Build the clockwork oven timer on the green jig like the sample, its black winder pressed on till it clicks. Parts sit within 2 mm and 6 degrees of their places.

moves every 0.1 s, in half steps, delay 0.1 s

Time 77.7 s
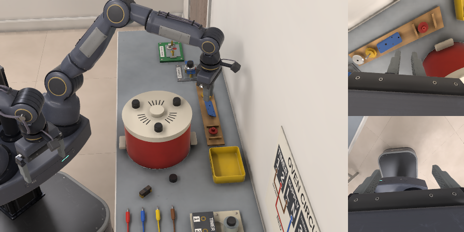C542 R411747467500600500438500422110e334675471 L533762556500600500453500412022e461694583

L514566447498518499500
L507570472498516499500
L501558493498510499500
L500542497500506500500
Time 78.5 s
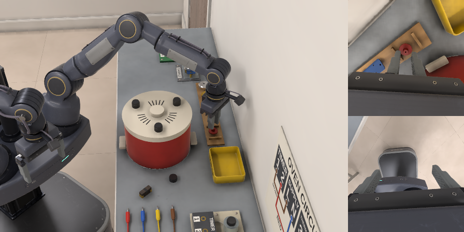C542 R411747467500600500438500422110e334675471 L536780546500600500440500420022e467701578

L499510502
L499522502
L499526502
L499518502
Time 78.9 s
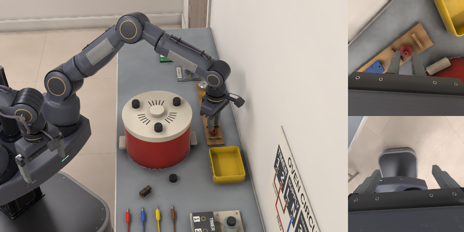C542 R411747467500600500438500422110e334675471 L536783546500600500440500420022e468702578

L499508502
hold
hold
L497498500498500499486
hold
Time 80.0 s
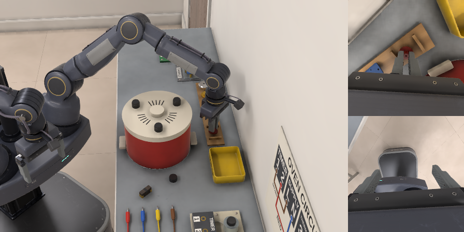C542 R411747467500600500438500422110e334675471 L536785546500600500440500420010e468702579

L497498500
hold
hold
L500480500
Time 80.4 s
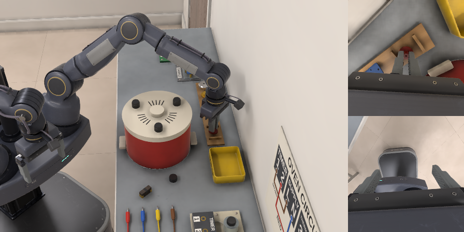C542 R411747467500600500438500422110e334675471 L536785546500600500440500420010e468702579

L499458502
L496432505
L494418511500498500500
L488414531500496500500
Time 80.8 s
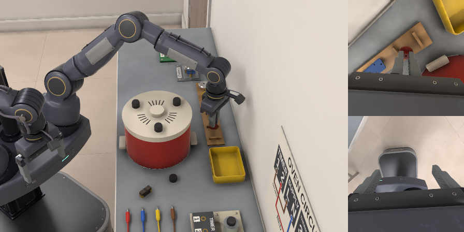C542 R411747467500600500438500422110e334675471 L536775547500600500440500420010e465698579

L482420557500496500500
L475446588500496500500
L471476603500494500500
L469498609500494500500
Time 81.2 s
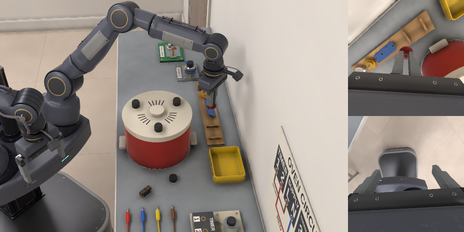C542 R411747467500600500438500422110e334675471 L532762560500600500443500418010e457691587

L469502609500494500500
L468504610
L468504610500494500500
L468504610502494501500
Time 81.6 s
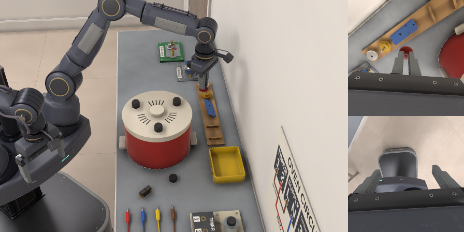C542 R411747467500600500438500422110e334675471 L525762583500600499446500416010e448687596

L469504606502494501500
L469504609500494500500
L469504609500494500500
L469504611501494498500
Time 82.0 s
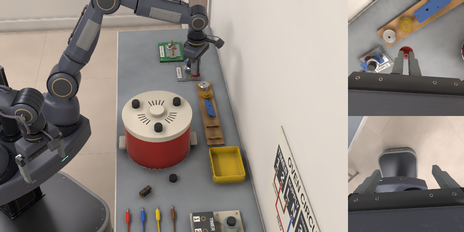C542 R411747467500600500438500422110e334675471 L519764606500600499450499413010e443685601

L469504609501494498500
L468504610500494500500
L468504610502494501500
L469504609502494501500
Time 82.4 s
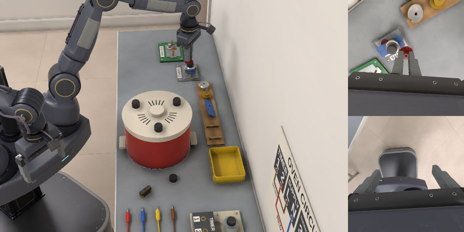C542 R411747467500600500438500422110e334675471 L513765629500600500454500411010e442686605

L469504606500494500500
L468504610500494500500
L469504609501496498500
L469506609501496498500
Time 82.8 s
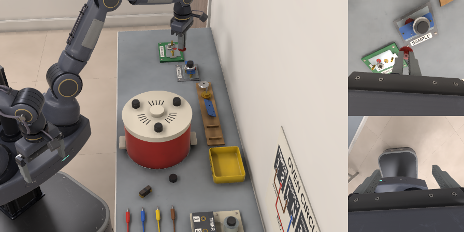C542 R411747468500600500438500422110e334675471 L507766652500600500458500409010e444690610

L470510601500496500500e512534546
L475522582500496500500
L479534565
L488538537501498498500
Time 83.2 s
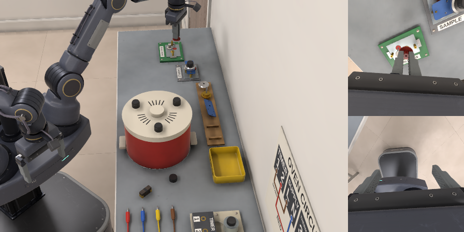C542 R411747468500600500438500422110e334675471 L501770671500600500460500408010e446696619

L496532515
L497520503
hold
hold
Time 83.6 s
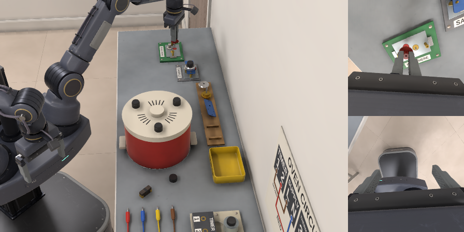C542 R411747468500600500438500422110e334675471 L500776675500600500461500408010e447698620

hold
L498500499
L498502499
L498504499
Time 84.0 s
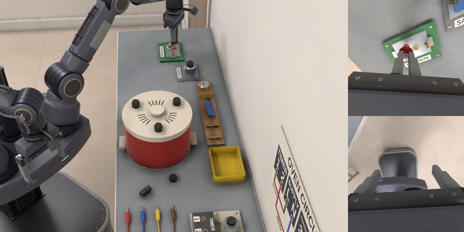C542 R411747468500600500438500422110e334675471 L500776675500600500461500408010e447698620

L498506499
L498506499
L497504500
hold
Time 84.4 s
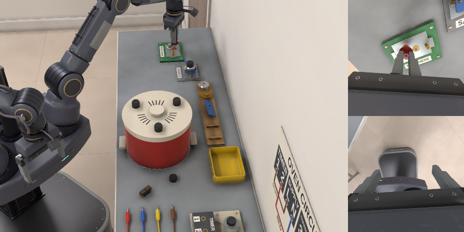C542 R411747468500600500438500422110e334675471 L500778675500600500461500408010e447698620

L497500500
hold
hold
L498504499
L498510499
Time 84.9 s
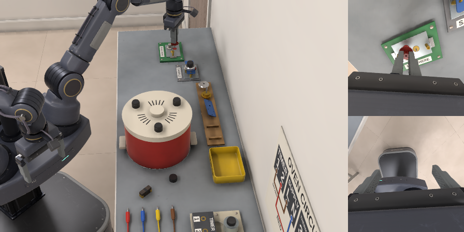C542 R411747468500600500438500422110e334675471 L500779675500600500461500408010e447699621

L498516499
L497516500
L497514500
L499510502
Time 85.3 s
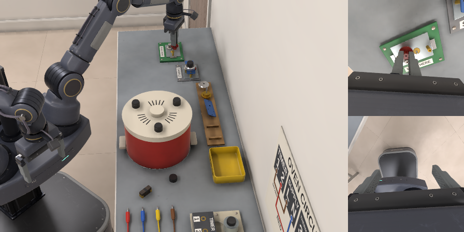C542 R411747468500600500438500422110e334675471 L500782675500600500461500408010e448699621

L498508499
L498504499500498500508
hold
L497498500500500500500
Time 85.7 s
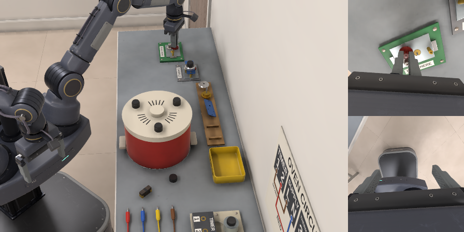C542 R411747468500600500438500422110e334675471 L500784675500600500461500408010e448700621

hold
hold
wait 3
L498478499
L500456497
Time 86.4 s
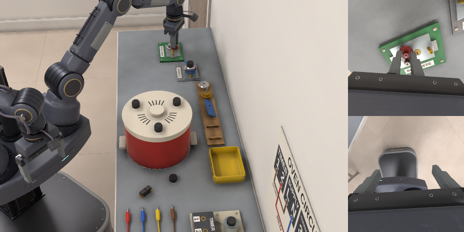C542 R411747468500600500438500422110e334675471 L500783675500600500461500408018e448700621

L505436481500496500500
L513432459500494500500
L524446432500492500500
L533468408500490500500
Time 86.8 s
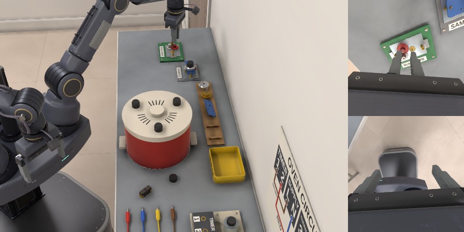C542 R411747468500600500438500422110e334675471 L502771669500600500464500407018e446694616

L538488395500488500500
L538496395500488500500
L538498395500486500500
L538498392500486500500
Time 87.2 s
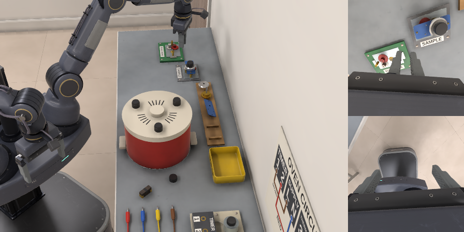C542 R411747468500600500438500422110e334675471 L511769648500600500472500404018e446690608

L537498394498486499500
L537498394498488499500
L538496395500488500500
L538498395500488500500
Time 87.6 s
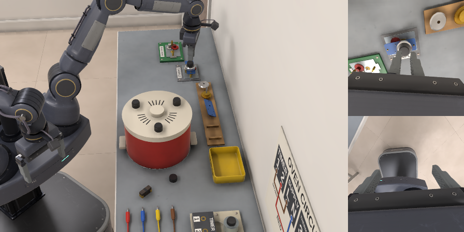C542 R411747468500600500438500422110e334675471 L519769626500600500481500402018e448689603

L538498395500488500500
L536498398498488499500
L531500410498490499500
L525506425500492500500
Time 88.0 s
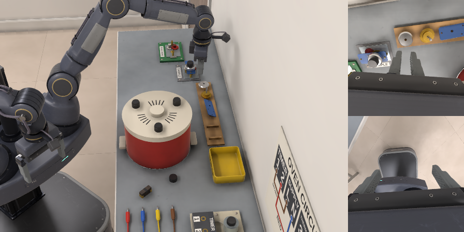C542 R411747467500600500438500422110e334675471 L528769605500600500490500401018e453690597

L516512448
L509516469500498500500
L503510490498498499500
L500504497
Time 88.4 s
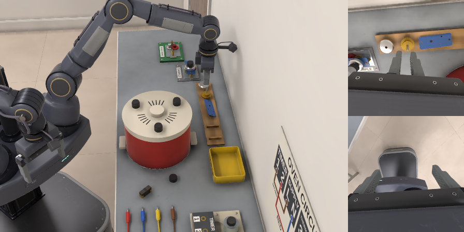C542 R411747467500600500438500422110e334675471 L531771595500600501493501400018e456692594

hold
hold
L498518499
L498538499
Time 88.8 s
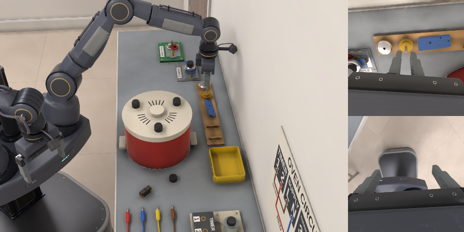C542 R411747467500600500438500422110e334675471 L532772595500600500493500400018e456692594

L497544500
L499532502
L497518500
hold
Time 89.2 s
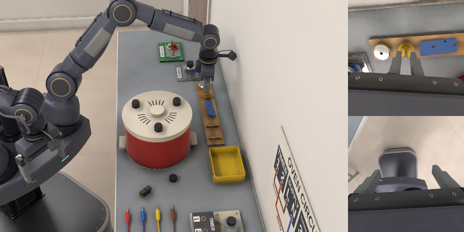C542 R411747467500600500438500422110e334675471 L532780595500600500493500400018e458694594

hold
L498496499500500500482
hold
hold
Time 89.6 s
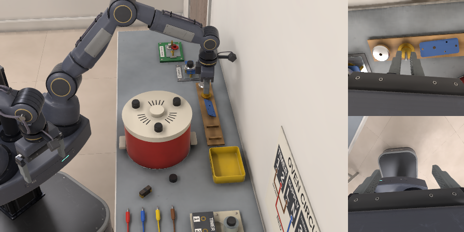C542 R411747468500600500438500422110e334675471 L532781595500600500493500400018e458694594

hold
hold
hold
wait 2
L497482500
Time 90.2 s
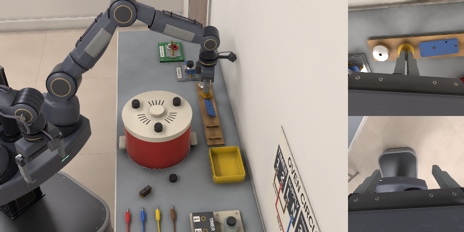C542 R411747467500600500438500422110e334675471 L532781595500600500493500400004e458694594

L499462502
L496438505
L492428514
L479432542
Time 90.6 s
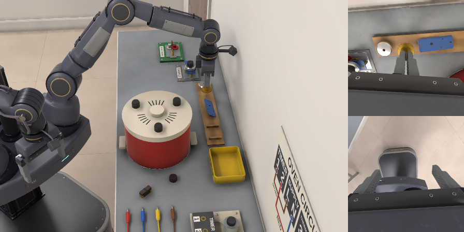C542 R411747467500600500438500422110e334675471 L531770596500600500493500400004e455691595

L466450571
L457472589
L454488596
L454496599
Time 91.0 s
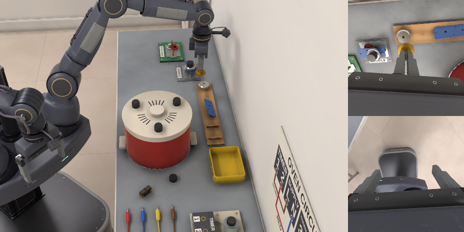C542 R411747468500600500438500422110e334675471 L523763613500600500493500400004e448688599

L455498597
L454498599
L455498597
L454496599
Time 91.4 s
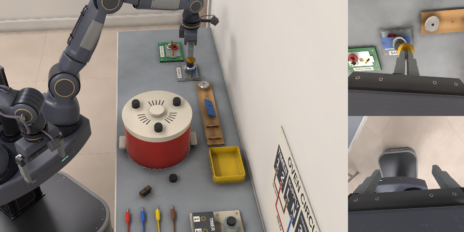C542 R411747468500600500438500422110e334675471 L514763633500600500493500400004e444687604

L456498596
L455498597
L452500598
L455506595
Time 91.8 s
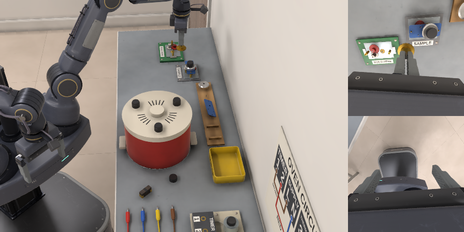C542 R411747468500600500438500422110e334675471 L505764654500600500493500400004e443688608

L460516586
L469534565e505520532
L478544544
L489544520
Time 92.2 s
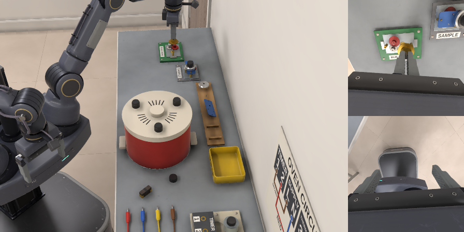C542 R411747468500600500438500422110e334675471 L498770668500600500493500400004e444692615

L495532506
L497518500
hold
hold
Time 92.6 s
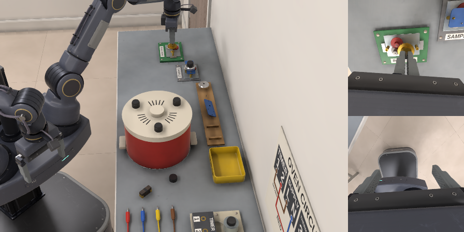C542 R411747468500600500438500422110e334675471 L498775669500600500493500400004e445693615

hold
L498500499
L498502499
L498504499
L497504500
L497504500
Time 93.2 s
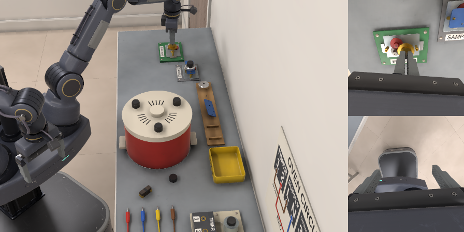C542 R411747468500600500438500422110e334675471 L498776669500600500493500400004e446694616

L497504500
hold
hold
hold
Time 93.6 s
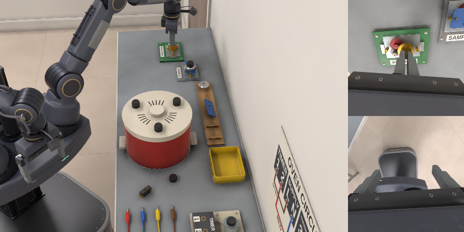C542 R411747468500600500438500422110e334675471 L498777669500600500493500400004e446694616

L498502499
L498506499
L498508499
L497506500
L497506500
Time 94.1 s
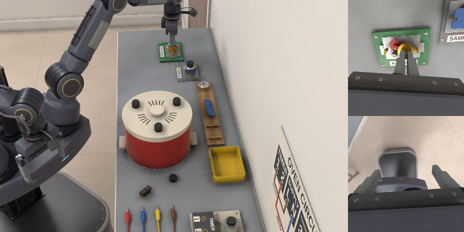C542 R411747468500600500438500422110e334675471 L498779669500600500493500400004e446694616

L497504500500502500510
L498502499500502500508
hold
hold
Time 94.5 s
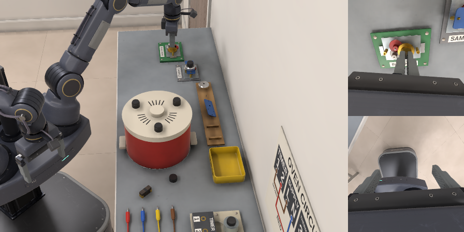C542 R411747468500600500438500422110e334675471 L498780669500600500493500400005e446695616

hold
hold
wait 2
L497478500
L498458496500498500540
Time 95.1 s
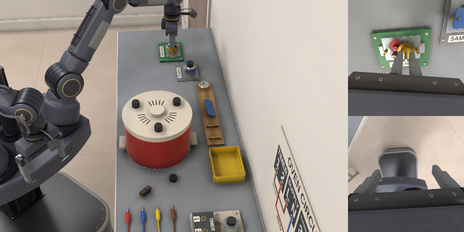C542 R411747468500600500438500422110e334675471 L498780669500600500493500400012e446695616

L506448477500498500540
L516450454500498500540
L528464427502496501540
L533482411503494503540
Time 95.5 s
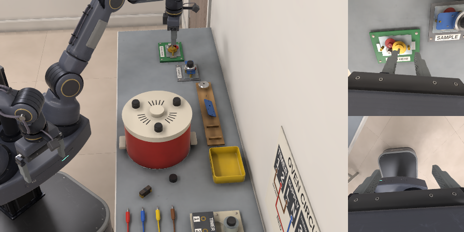C542 R411747468500600500438500422110e334675471 L501770662500600500494500400042e444691613

L537494396500494503540
L536498401500494503536
L539498398500492503500
L536496401500492503500
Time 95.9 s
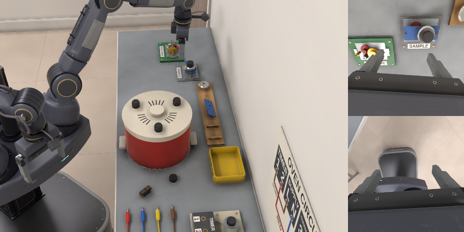C542 R411747468500600500438500422110e334675471 L510769639497600501500501400100e444687605

L536498398500494503500
L536498401500494503500
L536498401500492503500
L536498401500492503500
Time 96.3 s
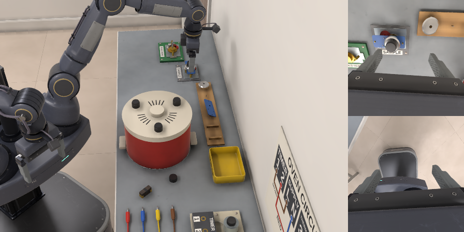C542 R411747467500600500438500422110e334675471 L518769618495600502505502400100e448688600

L537498399500492503500
L536498401500494503500
L536498401500494503500
L537500399500494503500
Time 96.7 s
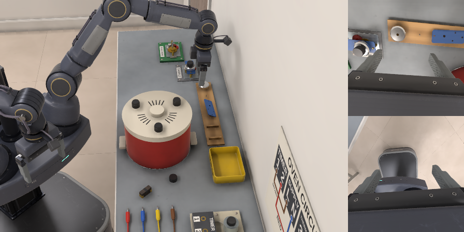C542 R411747468500600500438500422110e334675471 L527769597492600502510503401100e455691594

L535504402500494503500
L533512408500494503500
L522530431499494502500
L511546455499496502500
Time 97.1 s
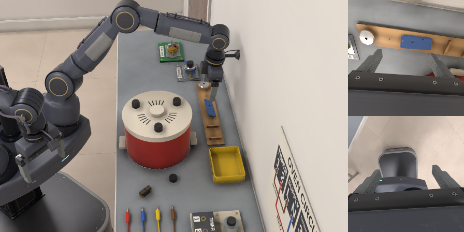C542 R411747467500600500438500422110e334675471 L534772579490599502514503401100e463697586

L500544477
L498536490
L497518497
L497506500
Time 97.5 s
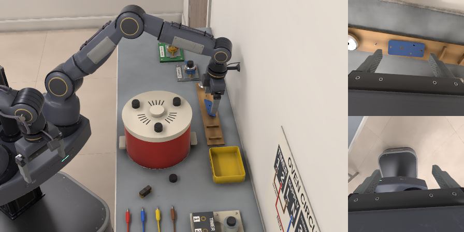C542 R411747468500600500438500422110e334675471 L534780576489599502515503401100e466699585

hold
hold
L497512500498500499500
L497528500496500499500
L494534501
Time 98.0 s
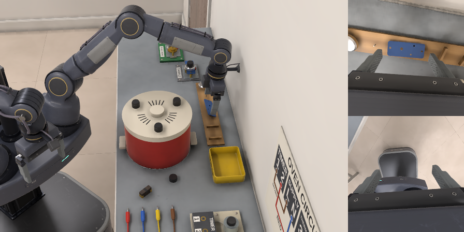C542 R411747467500600500438500422110e334675471 L534782575490599501515502401100e466700585

L494526501
L496512499
L497504500
hold
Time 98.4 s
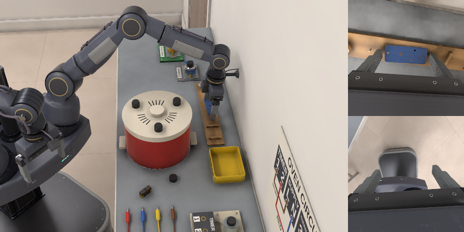C542 R411747467500600500438500422110e334675471 L534787575490599500515501401100e467701585

L499498502500500500483
hold
hold
hold
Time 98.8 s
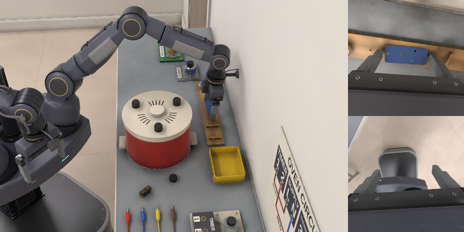C542 R411747467500600500438500422110e334675471 L534787576489599500515501401099e467701585

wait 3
L497498500500500500495
hold
hold
L497480500
L497460500501498498500
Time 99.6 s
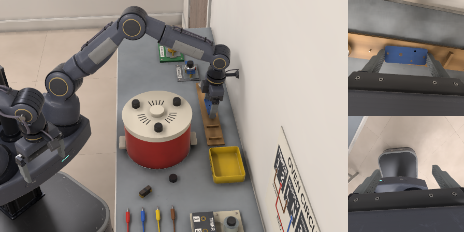C542 R411747467500600500438500422110e334675471 L534787576489599500515501401087e467701585

L495440509501484496500
L491432524501466496500
L483438553502444491500
L476456578504428488500
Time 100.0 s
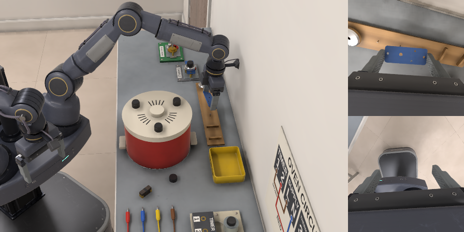C542 R411747467500600500438500422110e334675471 L533776578491600499527501404087e463697586

L469476596506418489500
L469490599508418491500
L469498596509418492500
L470498594512416492500
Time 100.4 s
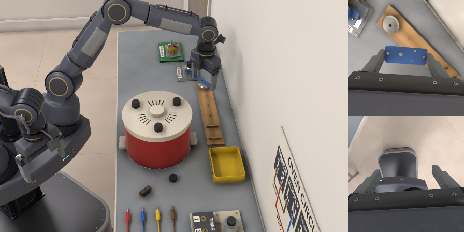C542 R411747468500600500438500422110e334675471 L527771599500600501578501438087e451688592

L470498589512418494500
L470498589514416496500e490496510
L470498589514418498500
L467498592514416501500
